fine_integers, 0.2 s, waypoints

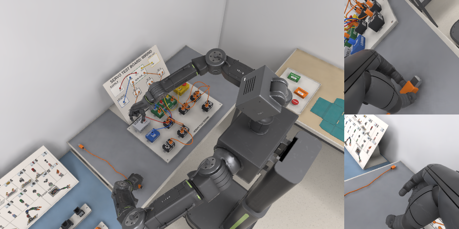R 552 163 1026, -21 37 -91, 88 48 0, 22, tips 12 15 104, 12 63 105, 5 36 62, -8 34 55, -18 33 50. L 388 354 795, 9 1 -100, -14 99 0, 5, tips 17 -25 104, 13 -49 105, 5 -37 54, -8 -35 48, -18 -34 43. Base. Camera -25 522 2067, 38 -40 -84, -75 -67 -2
55174,16284,102636,-14047,-23626,-3064,2212,1245,1511,10418,1221,6343,10510,549,3624,6200,-843,3411,5526,-1821,3297,4985,38800,35356,79459,-2168,30476,136,525,1650,-2495,10401,1317,-4879,10512,540,-3681,5381,-802,-3469,4782,-1797,-3429,4313,0,0,0

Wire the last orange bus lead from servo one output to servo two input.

55170,16280,102634,-14048,-23626,-3061,2238,1236,1508,10421,1214,6383,10507,548,3615,6188,-845,3411,5458,-1817,3294,4953,38819,35381,79960,-2170,30477,135,0,1550,-4295,9801,1620,-3109,9739,538,-3754,5328,-809,-3483,4771,-1770,-3436,4297,-7,94,2
